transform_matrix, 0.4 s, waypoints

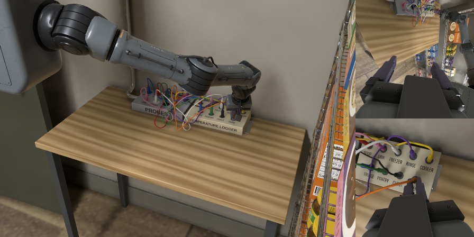R 573 -552 74, 45 21 -87, 41 -91 -1, 12. L 350 145 372, 3 -73 -68, -32 -65 69, 94. Base. Camera -647 -811 844, 77 33 -54, 39 -92 0
right matrix: 0.792 0.410 0.453 0.573 0.353 -0.912 0.208 -0.552 0.498 -0.005 -0.867 0.074; gripper: 0.012
left matrix: 0.947 -0.321 0.026 0.350 -0.201 -0.653 -0.730 0.145 0.251 0.686 -0.683 0.372; gripper: 0.094
base: 0.000 0.000 0.000

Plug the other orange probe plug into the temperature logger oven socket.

right matrix: 0.795 0.409 0.447 0.572 0.354 -0.913 0.204 -0.552 0.492 -0.004 -0.871 0.069; gripper: 0.000
left matrix: 0.947 -0.321 0.026 0.350 -0.201 -0.653 -0.730 0.145 0.252 0.686 -0.683 0.373
